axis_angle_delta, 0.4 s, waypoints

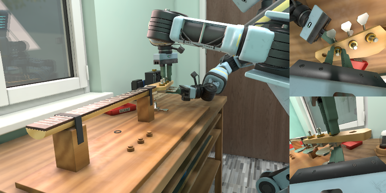R 551 32 98, 71 70 10, 70 -72 1, 0. L 553 37 155, 0 0 -100, 31 95 -1, 23. Base. Camera 8 975 286, 57 -80 -19, -82 -58 -5

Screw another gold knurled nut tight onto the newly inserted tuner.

right position: 0.0 0.0 0.5; rotation: 0.94 -0.32 0.09 0.6
left position: 0.1 -0.1 0.0; rotation: -0.01 -0.01 -1.00 47.1; gripper: 0.0
base: 0.0 0.0 0.0
